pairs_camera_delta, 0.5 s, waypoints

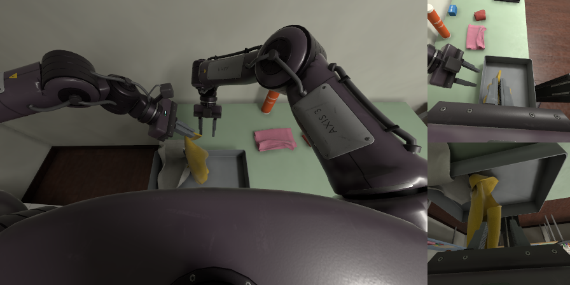R -28 -41 619, -5 92 39, 100 8 -4, 44. L -76 -31 457, 65 35 68, 1 88 -47, 3. Base. Head 0 62. Camera 805, 0 -47 -88

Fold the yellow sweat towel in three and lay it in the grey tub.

R: position x=-8 y=+2 z=-2 rotation rx=+0.4 ry=-1.3 rz=-1.6 | L: position x=+1 y=+0 z=+0 rotation rx=+0.0 ry=+0.0 rz=+0.1 grip=-3 | base forward=+0 left=+0 turn_left=+0.0
